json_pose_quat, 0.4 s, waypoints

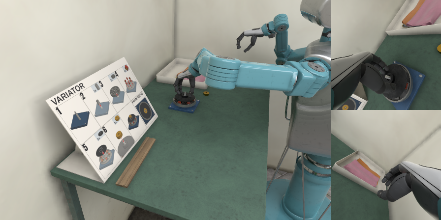R 533 -170 204, 34 5 -94, 93 15 35, 24, tips 15 27 124, 21 66 125, 4 66 125. L 590 268 67, -1 3 -100, -100 1 1, 42, tips 16 -18 125, 21 -75 125, 4 -75 126. Base. Camera -22 1084 565, 58 -64 -50, -74 -67 0
{"right": {"position": [0.533, -0.170, 0.204], "rotation": [0.116, 0.639, 0.749, 0.133], "gripper": 0.024, "thumb": [0.015, 0.027, 0.124], "index": [0.021, 0.066, 0.125], "middle": [0.004, 0.066, 0.125]}, "left": {"position": [0.590, 0.268, 0.067], "rotation": [0.008, -0.704, 0.710, 0.015], "gripper": 0.042, "thumb": [0.016, -0.018, 0.125], "index": [0.021, -0.075, 0.125], "middle": [0.004, -0.075, 0.126]}, "base": [0.000, 0.000, 0.000]}

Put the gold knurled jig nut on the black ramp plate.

{"right": {"position": [0.533, -0.170, 0.205], "rotation": [0.112, 0.639, 0.749, 0.134], "gripper": 0.025, "middle": [0.004, 0.065, 0.125]}, "left": {"position": [0.589, 0.261, 0.097], "rotation": [0.015, -0.704, 0.710, 0.014], "gripper": 0.043, "middle": [0.004, -0.076, 0.125]}}
